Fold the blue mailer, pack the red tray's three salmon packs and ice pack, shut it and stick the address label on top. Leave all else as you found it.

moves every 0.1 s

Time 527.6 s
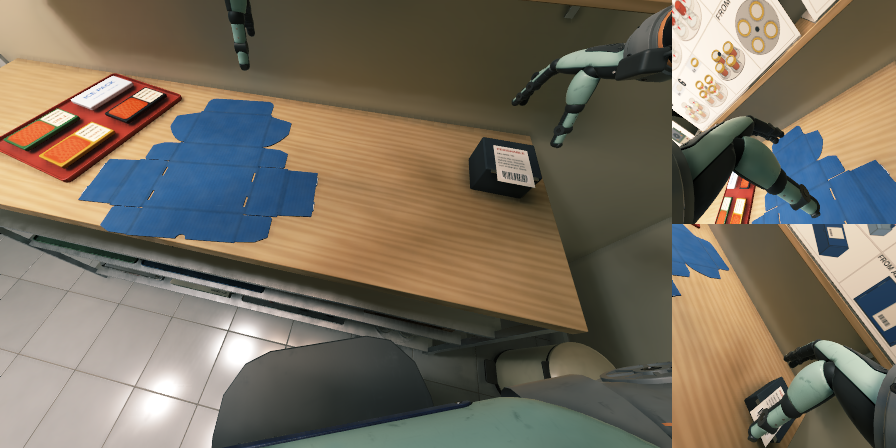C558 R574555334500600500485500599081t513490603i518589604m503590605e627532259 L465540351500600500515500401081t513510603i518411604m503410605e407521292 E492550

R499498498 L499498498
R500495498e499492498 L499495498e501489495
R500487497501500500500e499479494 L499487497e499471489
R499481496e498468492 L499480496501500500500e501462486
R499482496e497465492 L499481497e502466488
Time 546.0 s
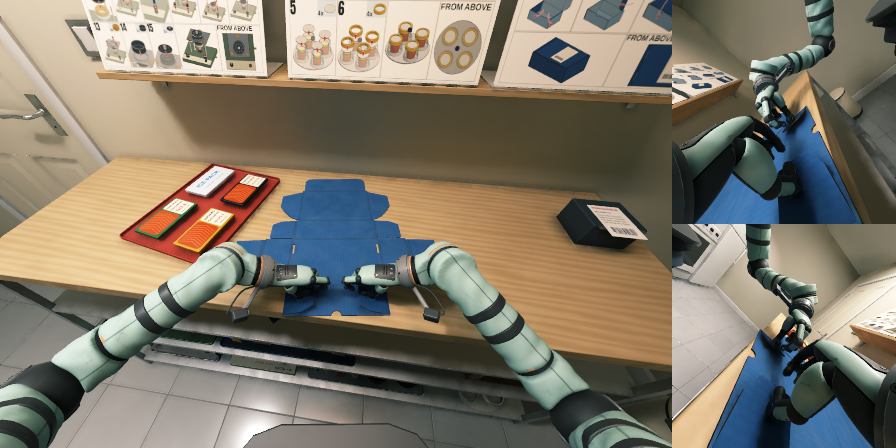C545 R507622319462592507409461516008t514525589i515554589m506537554e589612261 L485622319538592507409539483007t514474589i515446589m506463555e393601267 E500539

R505479504501500497500t499484503i498513502e504491513 L494479505500499503500t500501501i500498501m500500501
R511462511501501494500t498482501i498513502m499500505 L489463511501499506500t498509502i498491502m500500505
R517460521501502494500t498487499m499499503 L484460520502499507500t498515503i498486502
R520467530501502494500t500497499m500499502 L481466530502498507500m500500505
R522474536502501493500t500502500 L479474536501498506500t499508500m500501504
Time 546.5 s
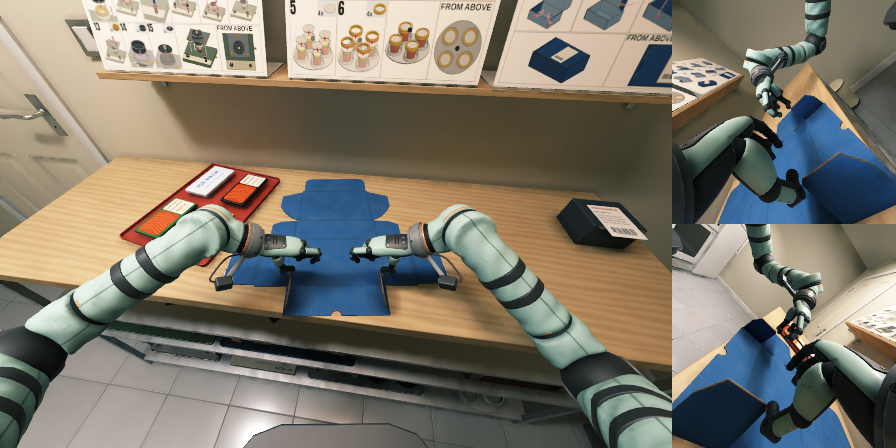C545 R514606329471595509406469518032t513508591i513567592m505537562e594601274 L478606329529595510406530482024t513485591i513435591m506463559e389588277 E500539

R523481540502502493500 L477481539501498506500m500501503
R523488542502502493500e496479523 L476488542502498507500
R523494542502502493500e492483521 L476494543502498507500
R524500543502502493500e489484520 L476501543502498507500t501501500
R523507542502502493500 L477507542502498507500
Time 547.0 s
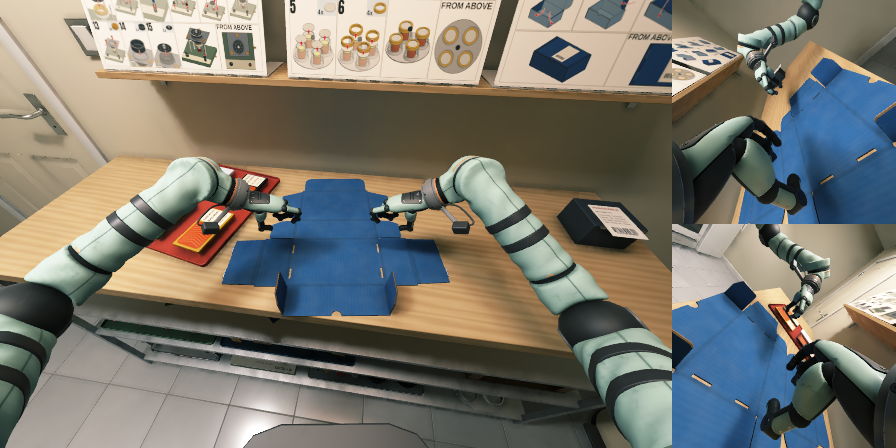C545 R528601352484598512404481520029t513511591i513568592m505537562e592588286 L464602352517598513404519479028t513489591i513433591m506464562e393577286 E500539

R521516540502502493500 L479515540502498507500
R519524536503502493500 L481524536502498508500
R514534527503502493500 L486534527503498508500
R509539518502503493500 L491539517503498507500
R504526508502502495500 L495526508502498505500
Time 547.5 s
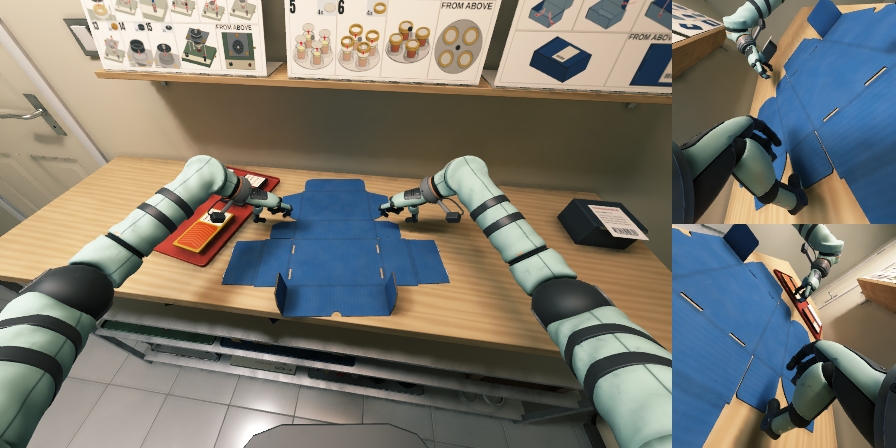C546 R537617370496599515403492523029t513511591i513568592m505537562e584586292 L455617370504599515403507477028t513489591i513433591m506464562e403579292 E500539

hold
hold
R500499498
R500501499 L501501498
R500510500 L501511498
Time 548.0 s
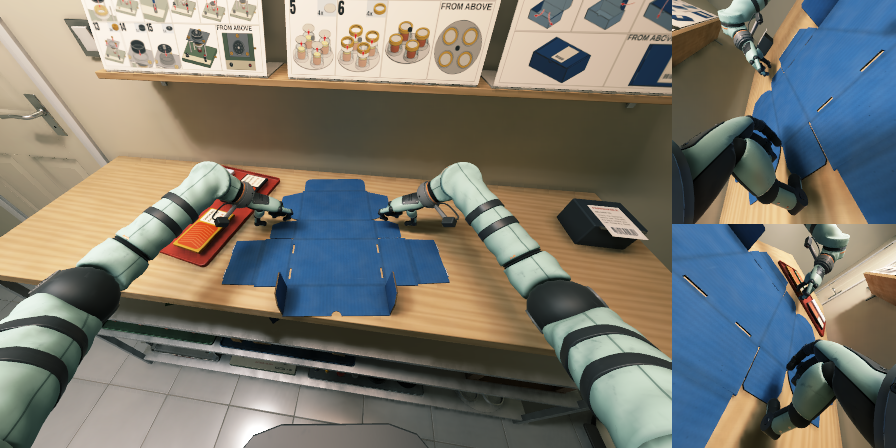C545 R537619371498599516403494523029t513511591i513568592m505537562e583587292 L454619370502599516403506476028t513489591i513433591m506464562e404580293 E500539

R501519500 L501519498500499499500
R500518499500499500500 L501517499
R500511499 L501511499
R497504499 L504504498
R494503498 L507502498
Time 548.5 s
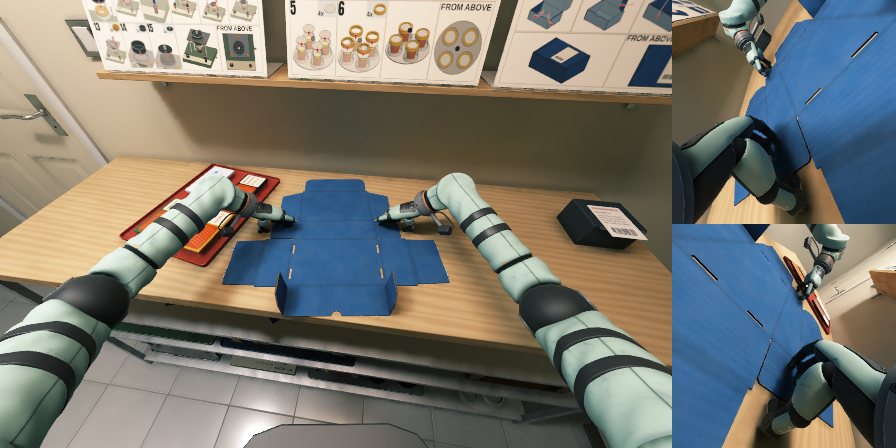C545 R537627372497599516403494522029t512511591i513567591m505537562e581589292 L455627371502599516403506475028t513489591i513433591m506464562e406583292 E500539

R491503499 L509502500i500499501
R491502500500500501500 L508502500500500499500
R494498499502499507500t501501500 L506498499502501493500t501499500
R496494499504498515500t501502499 L505494499504503486500
R497488499504497518500t501504499 L504488499505503482500t502496499
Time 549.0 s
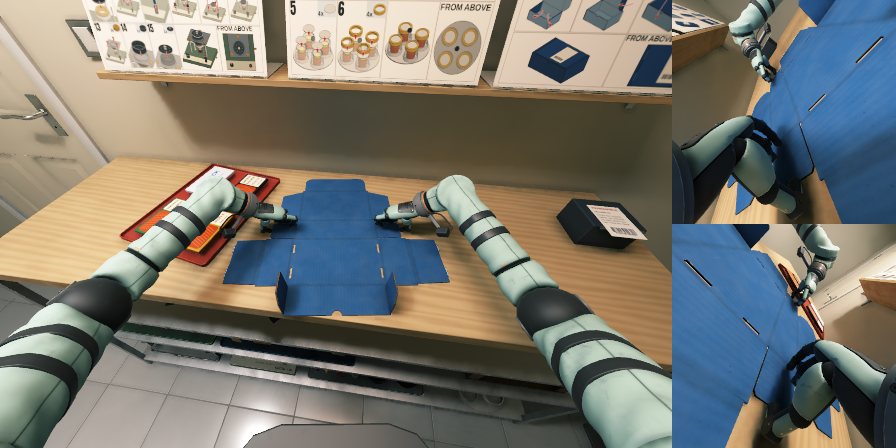C545 R534625371487597519404484521032t511508592i513568592m505537562e580591291 L458625371512597519404516478032t512493592i513432592m506464562e406585291 E500539

R496482498504497518500t502505498 L505482498505502481500t501495498
R493478497504498516500 L507478497504502483500t502493498
R490477497504498514500t503507497 L511477497504502486500t502492497
R485480497502499511500t504508497 L515479497503502490500
R484484499501499507500t504506497 L516484499501501493500t503493497
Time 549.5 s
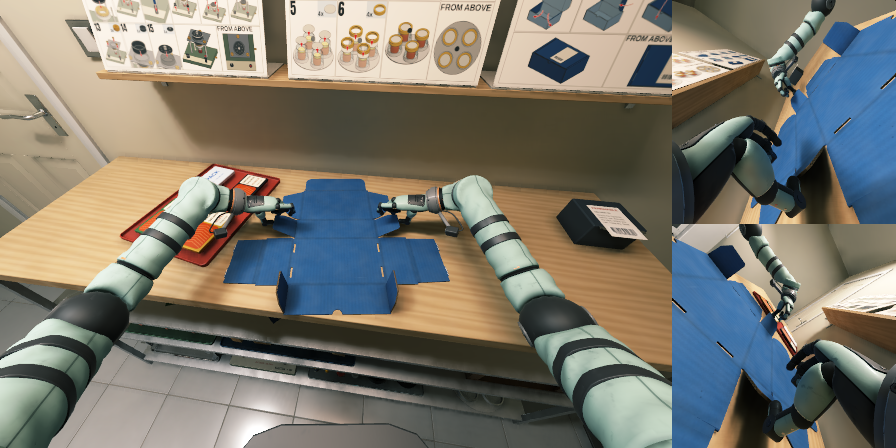C545 R532614371462590524410458515028t510511590i513568592m505537562e581593289 L460614370537589525411542483028t511489590i513432592m506464562e404589288 E500539

R488493500t505504498 L512493500
R493500500500500502500t505501499 L506500500t504498499
Lt502500499
Rt501498500 Lt501502500
Rt500497500 L500497497501500500500
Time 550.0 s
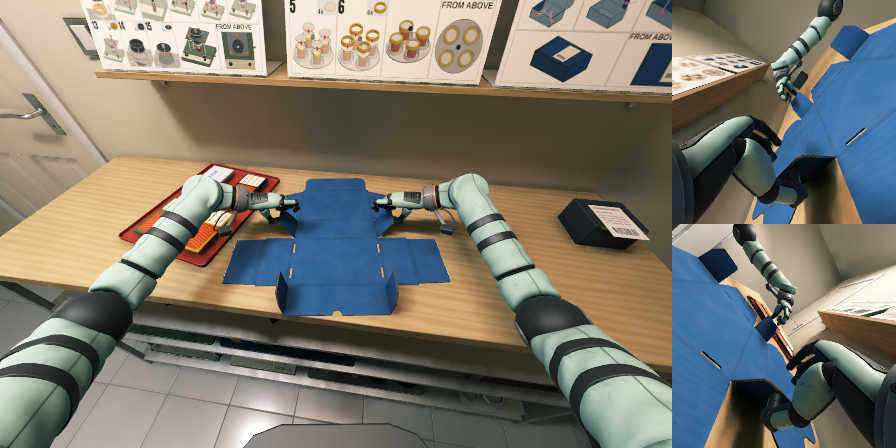C546 R528613370459588524412456514025t515515589i513568592m505537562e580594288 L464613370540588524412545484024t515485589i513432592m506464562e405589287 E500539

Rt499497500 Lt500503501
R501498499t499497500 Lt499503500
R500497499t499497500 Lt499503500
R500497498t499497500 Lt498503500
Rt499498500
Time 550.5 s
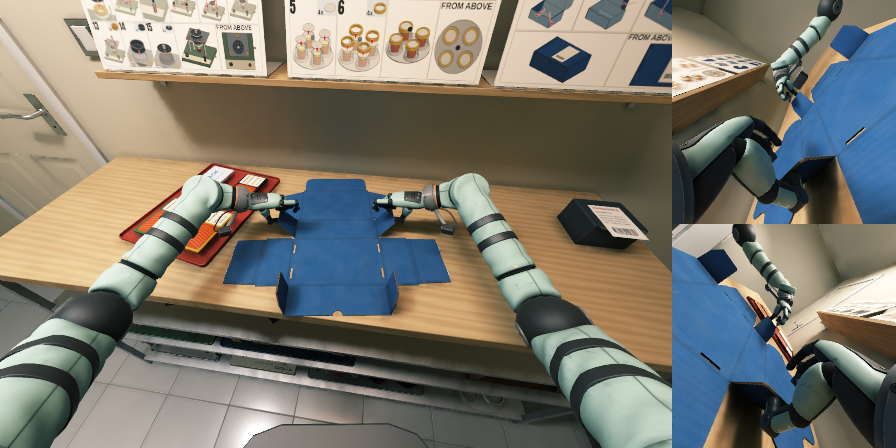C546 R528612370459588524412455514029t514511590i513568592m505537562e580594288 L464613370540588525412545484028t514489590i513432592m506464562e405589288 E500539

Rt499499500
Rt499499499
R497498499500500499500t499500499 L504498499500500501500
R484497501498502492500t499500499 L518497501498499508500
R473497501497503486500t499500500 L532497502496498513500i500501500
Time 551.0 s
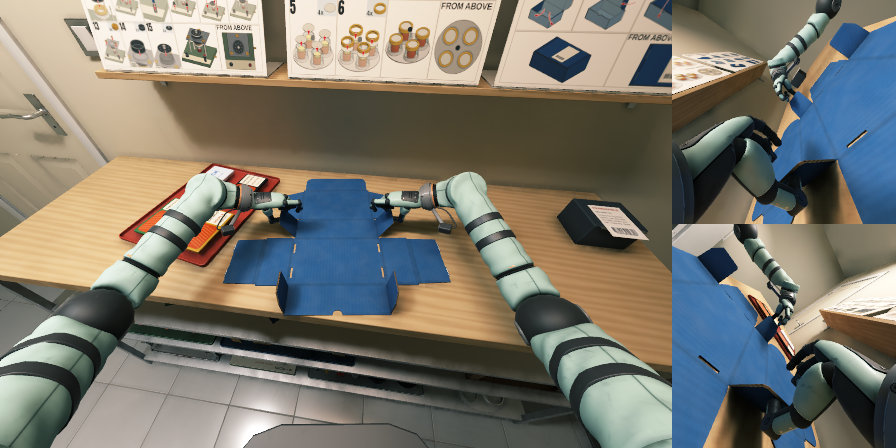C545 R526612371464590523410460516029t513510591i513568592m505537562e580593290 L467613370536590524410540483029t513490591i513432592m506464562e407588289 E500539

R470499500497502488500t500503500i500497499 L534498501497498511500t500497500i500503499
R473502499498501494500t501505500i501494499m500500497 L530501499499499507500t500494499i500506498m500500498
R477506498500500499500t501508499i501492498 L523505498t501492499i501507498m500500497
R482508497501499502500t500504499i500497499 L518508498501500498500t500496500i500503500
R486510497502499504500t500503499i500498500m500500497 L515511498501500495500t501498500i500502500m500500497
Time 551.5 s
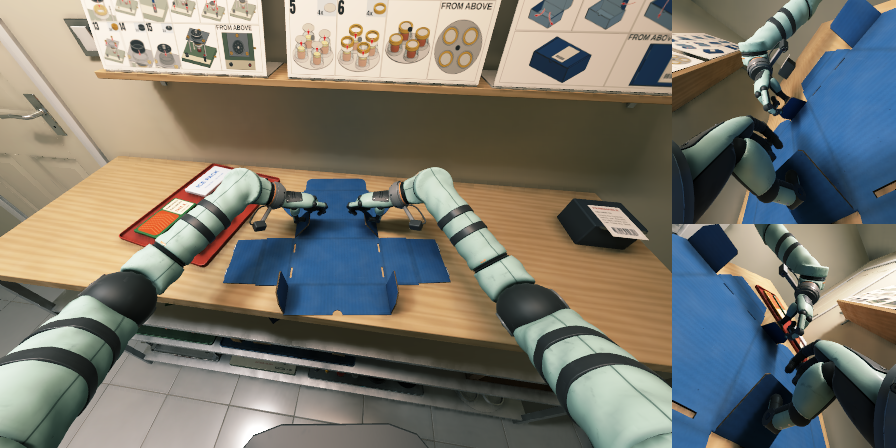C545 R512615371474594521406470518020t513516590i514561590m505537559e573592293 L481615371526594522407530480020t513484590i514439590m506464559e415586294 E500539

R489513498502500505500t501502500 L512512498501500495500t501498500m500500497
R492514498501500505500t501503500i500498500m500500497 L508513497502501495500t501496500i500503500
R495512498501499505500t501505500i500496500 L505512498502501495500t501495500i501504500m500500498
R497506498t501505499i501495499 L502506499t501495499i501505499m500499498
Rt501505499i501495499m500501499 L500502498500500499500t501494499i501505499
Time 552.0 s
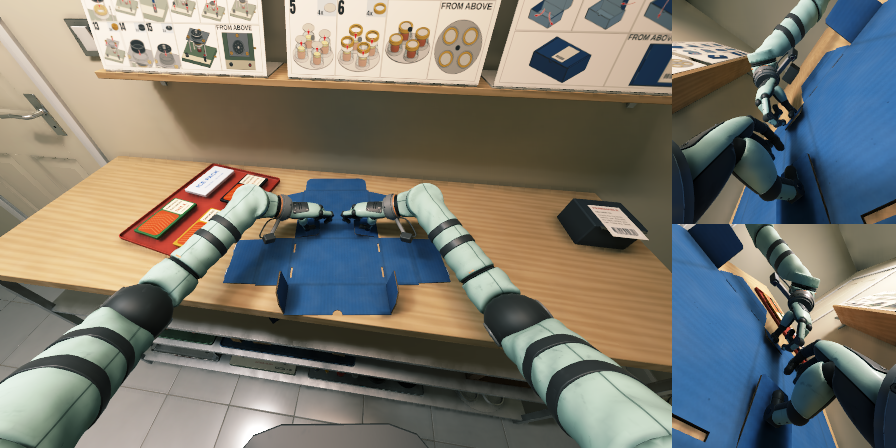C545 R508621370466591523409462516015t513520590i514558590m505537556e569596291 L486622370534591524409538482015t514480590i514442590m506463556e419591292 E500539

Rt501505499i501495499m500501498 L500499498t500494499i500505499m500499498
Rt501505499i501495499 Lt500494499i500505499
Rt500497502i499504502m500500505 Lt500503501i499496502m500500505
Rm500500506 Lt500506502m500500506
R500499500t500494502 L500498499t500507502
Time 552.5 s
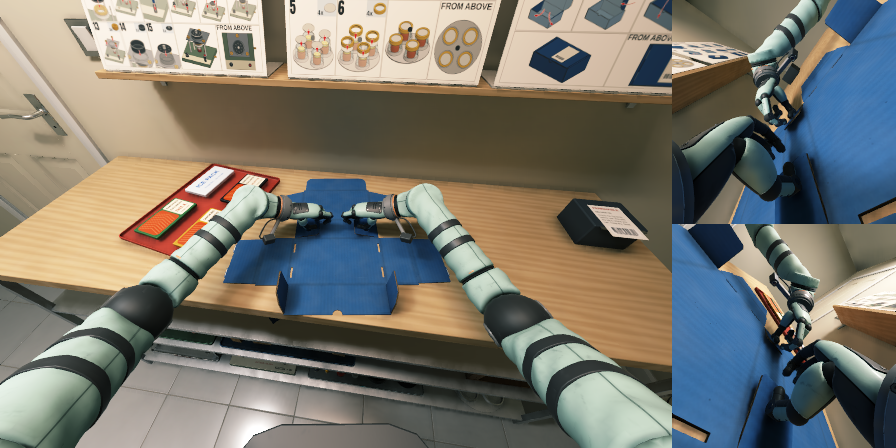C545 R508622370466591523409462516011t514523590i515556591m505537558e569596291 L486622370534591524410539482011t514477590i514444591m506463558e419591292 E500539

Rt500496502m500499504 Lt500505502m500501504
R500499499t500497501 L500498499t500504501
hold
Lt500501500
Rt500498500i500501500 Lt501501499i500498500
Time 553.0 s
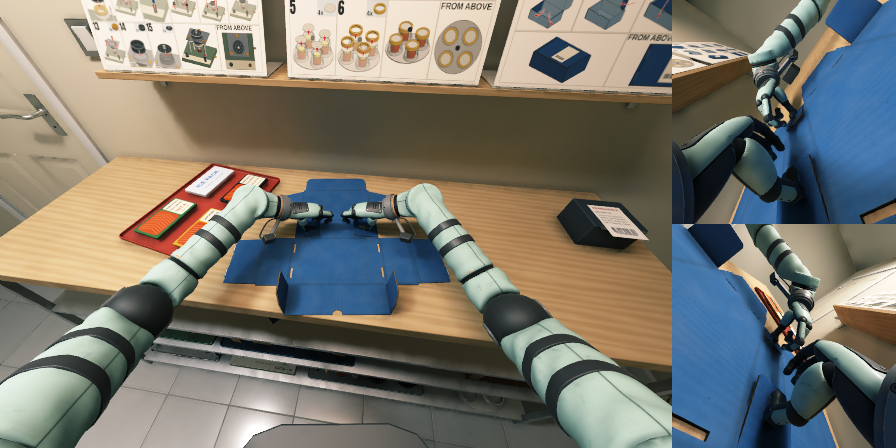C545 R508622371466591523409462516015t514519591i514558591m505536562e569596291 L486622370534591524410539482016t514482591i514442591m506464562e419591292 E500539

R504486498499499499500t499491501i499507500 L496486498499501501500t500508499i499493500
R510466497498499497500t499488500i499510500 L490466497498501504500t500511499i499491500
R518457495497498495500t499488499 L482457494497502506500t498511499
R526459491496498494500t499497499 L474459490496502506500t499503500
R534467487496498494500t500502499i500501500 L466467486495502505500t499499500
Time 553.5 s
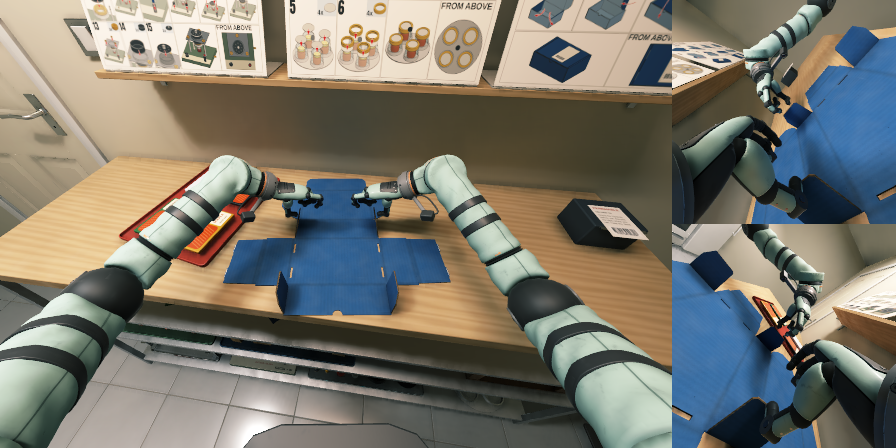C545 R518605368473595517406470515031t513508591i513568591m505536562e577588294 L476605367527595518406530483030t513491591i513433591m506464562e410582294 E500539

R540478483496497494500 L460478482495503505500i500499500
R544487479496497494500 L457487479496503506500t500498500
R545495477495498495500t500501500 L456495477496502506500
R544502477495498495500 L456503476495502505500
R543509476496497494500 L457509475495503505500
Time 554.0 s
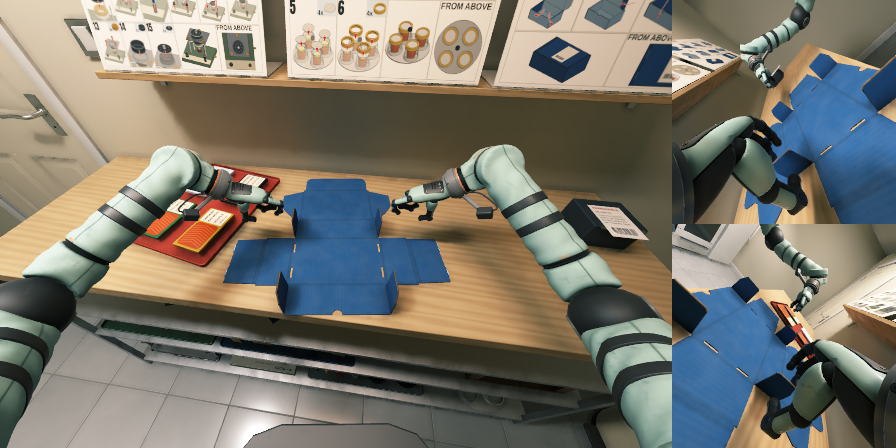C545 R542602356483598510403482513028t513511591i513568591m505536562e595584287 L452602355518598510403519485028t513489591i513432591m506464562e393577286 E500539

R541515476495497494500 L459515475495503506500
R539521476495497494500 L461521476495503506500
R533529479496498494500 L468530479495502506500
R525538484496498494500e504513487 L476538483496502506500
R515531490496498496500 L485530489497502504500
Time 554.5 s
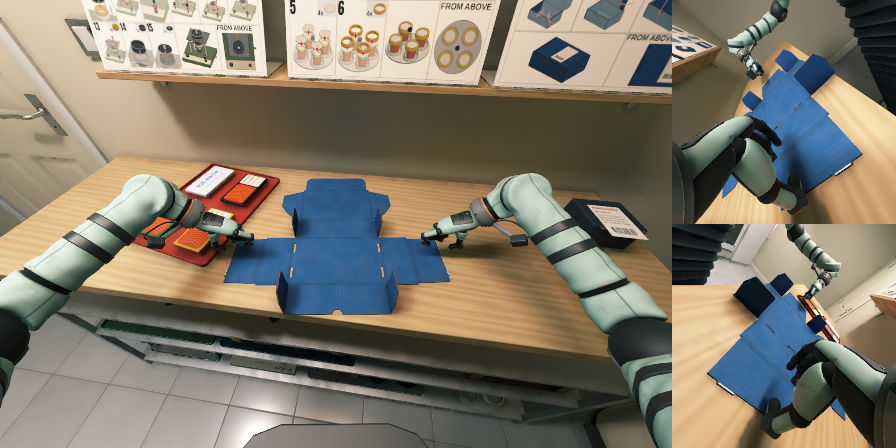C545 R560618346493600502401493510028t513511591i513568591m505536562e604587277 L434617344507600502401507488028t513489591i513432591m506464562e383579276 E500539

R505513496498499498500 L494513495498501502500
hold
hold
R500499498 L501500499
R500509498 L500509500
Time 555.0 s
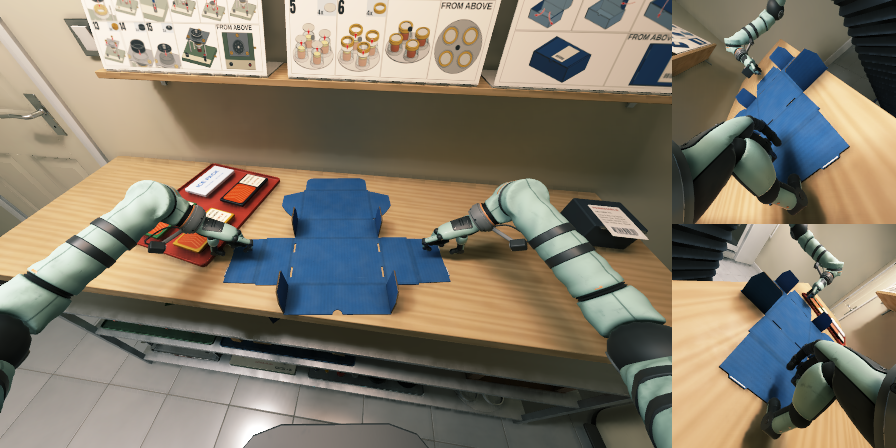C545 R560620345494600501401494510028t513511591i513568591m505536562e604588276 L434620344506600501401506488028t513489591i513432591m506464562e383580275 E500539

R499518499 L500518501
R499516499 L500516500
R499510499 L501510499
R496504498 L504504499
R493501498 L507501499
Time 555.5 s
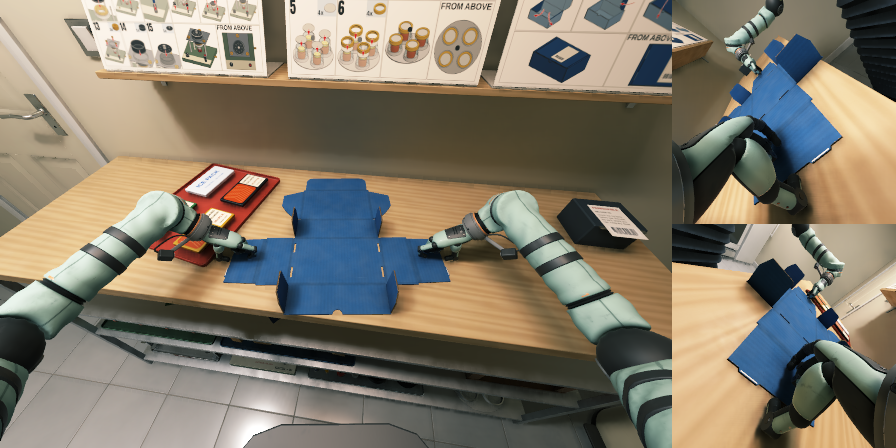C545 R559626345494600501401494510028t513511591i513567591m505536562e602591275 L434626344506600501401506488028t513489591i513432591m506464562e385584275 E500539

R492501499 L509501499
R492500500500500501500 L509500500500501499500
R494496500500500508500 L507497500501501492500
R496491500501500516500 L505492499502500484500
R497485499502500519500 L504486499502500481500t499496498
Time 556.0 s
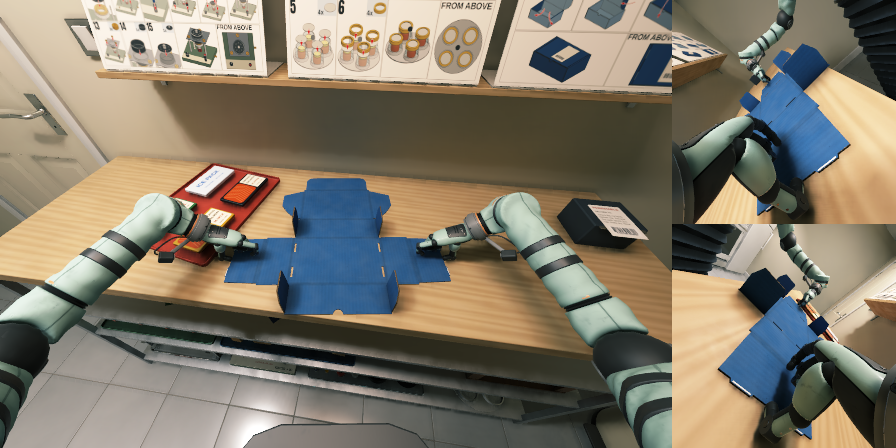C545 R557624345480598502403480509032t513507592i513567591m505536562e602593274 L437624344520598503403520489033t513493592i513432591m506464562e386586274 E500539

R496480499502500519500t501505498 L504480499502500482500t499495498
R493478498502500517500t501507497 L507477498502500484500t500493497
R489477498502500514500t500508497 L511477498502500486500
R484479499501500510500t501509496 L515479498501500489500t500492496
R482483499500500507500 L518484499500500492500t501492497
